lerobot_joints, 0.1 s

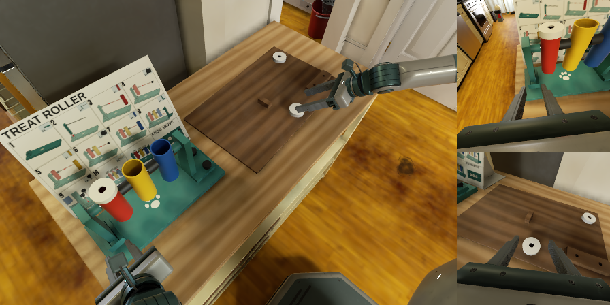R joints 73 81 -90 121 -132 38 44, 615 -420 932, 69 18 -70, 26 -97 0, 79. L joints 28 39 -16 133 -151 97 36, 627 312 989, 74 -1 -67, -1 -100 0, 40. Torso joints 710. Base. Camera 358 244 1623, 37 -40 -84, -73 -68 0
{"right_j1.pos": 72.6, "right_j2.pos": 80.9, "right_j3.pos": -89.7, "right_j4.pos": 120.8, "right_j5.pos": -132.5, "right_j6.pos": 38.4, "right_j7.pos": 44.1, "right_grip.pos": 62, "left_j1.pos": 28.3, "left_j2.pos": 39.4, "left_j3.pos": -16.4, "left_j4.pos": 132.9, "left_j5.pos": -150.7, "left_j6.pos": 97.4, "left_j7.pos": 36.3, "left_grip.pos": 31, "t1.pos": 710.4, "forward.pos": 0.0, "left.pos": 0.0, "turn_left.pos": 0.0}

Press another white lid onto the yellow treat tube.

{"right_j1.pos": 71.0, "right_j2.pos": 79.7, "right_j3.pos": -90.0, "right_j4.pos": 119.6, "right_j5.pos": -134.8, "right_j6.pos": 37.4, "right_j7.pos": 45.6, "right_grip.pos": 57, "left_j1.pos": 28.3, "left_j2.pos": 39.4, "left_j3.pos": -16.4, "left_j4.pos": 132.8, "left_j5.pos": -150.7, "left_j6.pos": 97.4, "left_j7.pos": 36.3, "left_grip.pos": 31, "t1.pos": 710.3, "forward.pos": 0.0, "left.pos": 0.0, "turn_left.pos": 0.0}
